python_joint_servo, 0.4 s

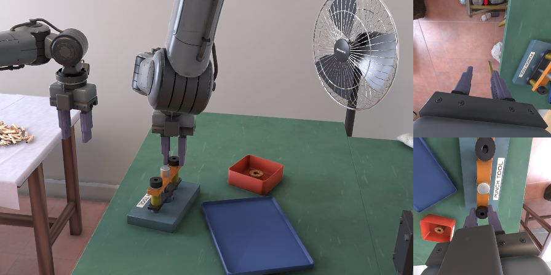R joints -5 -10 -29 80 48 -75 150, 341 -54 102, 0 0 -100, -20 98 0, 27. L joints -15 6 -6 104 -66 -86 -106, 285 166 154, 0 0 -100, 0 -100 0, 42. Torso joints 698. Base. Camera -756 -457 702, 87 26 -42, 30 -95 3
right.servo_j([-0.093, -0.167, -0.511, 1.398, 0.843, -1.313, 2.612])
right.gripper.move(0.027)
left.servo_j([-0.264, 0.098, -0.109, 1.818, -1.158, -1.501, -1.851])
left.gripper.move(0.042)
torso.move(0.698)
base.move(0.000, 0.000, 0.000)

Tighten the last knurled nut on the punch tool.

right.servo_j([-0.094, -0.167, -0.515, 1.399, 0.847, -1.313, 2.613])
right.gripper.move(0.040)
